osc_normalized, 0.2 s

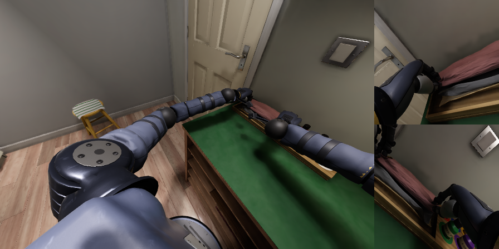R 729 -2 52, 51 -16 -85, 85 -5 52, 4, tips 14 45 124, 22 58 127, 4 71 124, -12 59 122, -27 62 109. L 800 201 50, 51 -16 -85, -84 11 -53, 0, tips 15 -42 125, 21 -58 125, 5 -55 127, -13 -49 122, -28 -51 109. Base. Camera 110 54 488, 52 47 -72, 67 -74 0

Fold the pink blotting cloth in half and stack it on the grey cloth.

[-0.079, 0.027, -0.046, 0.000, 0.000, 0.000, 1.00, 0.000, 0.000, 0.000, 0.000, 0.000, 0.000, 0.000, 0.000, 0.000, 0.000, 0.000, 0.000, 0.000, 0.000, 0.000, -0.071, 0.024, -0.047, -0.002, 0.012, 0.000, 1.00, 0.000, 0.000, 0.000, 0.000, 0.000, 0.000, 0.000, 0.000, 0.000, 0.000, 0.000, 0.000, 0.000, 0.000, 0.000, 0.000, 0.000, 0.000]
